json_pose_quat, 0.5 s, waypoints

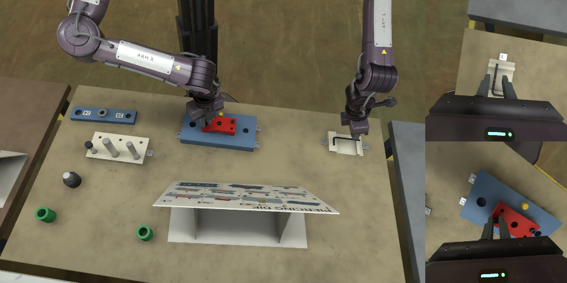R 392 -106 74, 0 -1 -100, -19 98 -1, 11. L 575 363 70, 11 32 -94, 94 -34 0, 26. Base. Camera 888 -227 902, -45 13 -89, 29 96 -1
{"right": {"position": [0.392, -0.106, 0.074], "rotation": [0.001, -0.095, 0.995, -0.003], "gripper": 0.011}, "left": {"position": [0.575, 0.363, 0.070], "rotation": [0.100, -0.808, -0.564, -0.141], "gripper": 0.026}, "base": [0.000, 0.000, 0.000]}

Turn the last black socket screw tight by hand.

{"right": {"position": [0.392, -0.105, 0.074], "rotation": [-0.002, -0.093, 0.996, -0.001], "gripper": 0.039}, "left": {"position": [0.575, 0.363, 0.069]}}
